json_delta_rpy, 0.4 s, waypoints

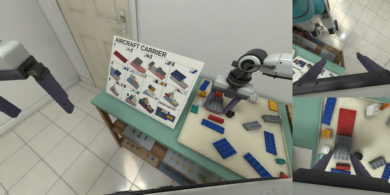R 441 -373 29, 0 -1 -100, -55 -84 0, 76. L 340 250 244, 0 0 -100, 0 100 0, 128. Base. Camera 146 -7 497, 64 -6 -77, -9 -100 0

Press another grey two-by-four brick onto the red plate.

{"right": {"position": {"x": -22.8, "y": -28.7, "z": 36.4}, "rotation": {"roll": 0.2, "pitch": -0.2, "yaw": 8.0}}, "left": {"position": {"x": 0.0, "y": 0.0, "z": -0.1}}}
